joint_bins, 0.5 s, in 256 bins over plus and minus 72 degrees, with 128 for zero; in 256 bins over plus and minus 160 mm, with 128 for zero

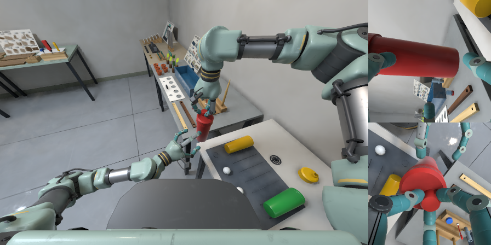R joints 110 24 -100 101 140 -104 83, 477 -84 1095, 0 -1 -100, 92 40 0, 20, tips 0 -16 146, 16 9 146, -16 9 146. L joints 33 36 -78 124 131 38 -74, 437 -46 962, 65 -76 -4, -48 -37 -80, 99, tips 0 57 146, 50 -29 147, -50 -29 146. Torso joints 410. Base. Head 0 48. Camera 106 0 1443, 66 0 -75, 0 -100 0

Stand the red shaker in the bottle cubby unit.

112 128 152 131 131 103 51 9 128 128 128 128 128 128 128 128 128 122 118 144 135 152 145 160 180 128 128 128 128 128 128 128 128 128 128 128 128 128 128 128
